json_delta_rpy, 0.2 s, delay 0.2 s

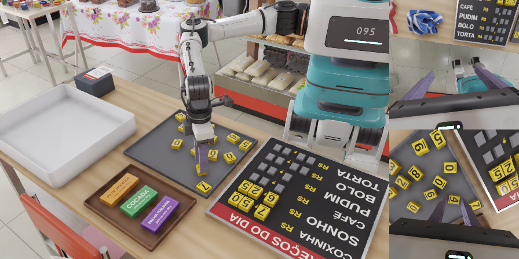R 504 -379 891, 0 0 -100, 83 55 0, 44. L 266 158 1159, 0 0 -100, 0 -100 0, 128. Base. Camera 1171 -112 1573, -73 -31 -61, -36 93 -5

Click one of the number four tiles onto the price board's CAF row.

{"right": {"position": {"x": 0.2, "y": 0.2, "z": -6.9}}}
